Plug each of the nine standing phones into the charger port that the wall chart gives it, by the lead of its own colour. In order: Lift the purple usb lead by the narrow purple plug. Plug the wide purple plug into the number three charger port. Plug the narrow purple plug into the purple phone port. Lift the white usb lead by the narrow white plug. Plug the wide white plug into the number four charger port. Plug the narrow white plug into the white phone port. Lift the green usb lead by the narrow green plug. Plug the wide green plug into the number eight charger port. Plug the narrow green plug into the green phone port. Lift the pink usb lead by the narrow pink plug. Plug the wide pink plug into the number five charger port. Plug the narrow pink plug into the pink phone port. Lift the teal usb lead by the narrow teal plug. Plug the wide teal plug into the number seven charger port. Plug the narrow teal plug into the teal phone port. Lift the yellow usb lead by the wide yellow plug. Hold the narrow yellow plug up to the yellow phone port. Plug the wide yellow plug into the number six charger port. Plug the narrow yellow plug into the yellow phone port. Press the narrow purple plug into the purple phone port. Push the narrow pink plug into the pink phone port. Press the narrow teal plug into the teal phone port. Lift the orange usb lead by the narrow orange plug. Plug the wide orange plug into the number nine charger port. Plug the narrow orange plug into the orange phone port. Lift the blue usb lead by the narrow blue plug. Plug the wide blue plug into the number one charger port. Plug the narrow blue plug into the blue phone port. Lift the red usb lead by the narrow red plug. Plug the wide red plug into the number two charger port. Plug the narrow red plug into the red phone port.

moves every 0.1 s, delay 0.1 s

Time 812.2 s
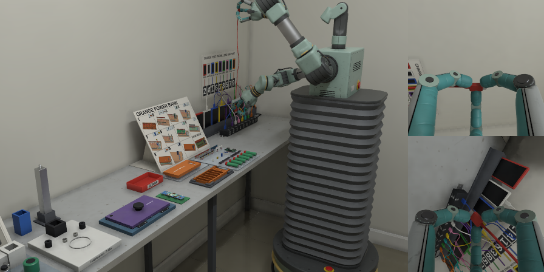C517 R542624786441569542446428543022t500481633i516509633m484510632e613586821 L541492785417493555477414455015t500516632i514493632m486492631e565484688

hold
Rt500504499i496498499m503498500
Rt500505499i495497499m504497500
Rt500505500i495497500
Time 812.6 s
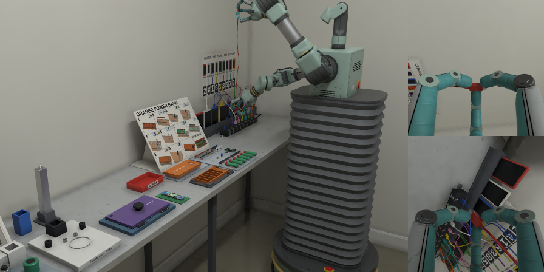C517 R542624786441569542446428543019t500483633i515509633m485509633e613585821 L541492785417493555477414455015t500516632i514493632m486492631e565484688

Rt500504501i500501500m499500500
Rt500504500i501501499m499501499
Rt500504500
Rt500505499
